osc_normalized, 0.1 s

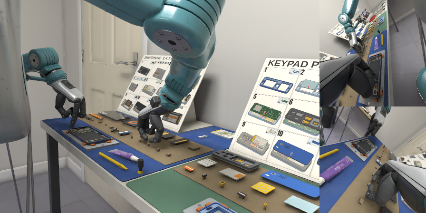R 442 -117 10, 0 2 -100, -2 100 2, 3, tips 17 34 107, 18 61 108, 6 43 74. L 288 83 41, 0 0 -100, -59 81 0, 0, tips 21 -44 80, 17 -48 124, 6 -44 75. Base. Camera 24 -680 252, 61 77 -19, 78 -62 4

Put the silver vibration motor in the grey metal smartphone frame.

[0.001, -0.002, -0.005, 0.000, 0.000, 0.000, 0.94, 0.000, 0.000, 0.000, 0.000, 0.000, 0.000, 0.000, 0.000, 0.000, 0.000, 0.000, 0.000, 0.000, 0.000, 0.000, 1.00, 0.000, 0.000, 0.000, 0.000, 0.000, 0.000, 0.000, 0.000, 0.000, 0.000, 0.000, 0.000]
